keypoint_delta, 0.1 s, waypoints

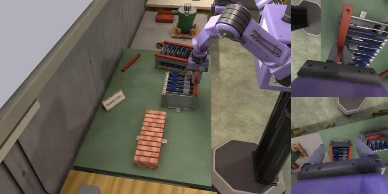R 368 652 1294, 0 100 0, -21 0 -98, 94. L 239 822 1047, 0 100 0, -98 0 17, 18. Base. Camera 944, -1 66 75, 100 2 0

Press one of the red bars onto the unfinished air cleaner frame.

R499499500 L500518502519500495483500501 B500500500
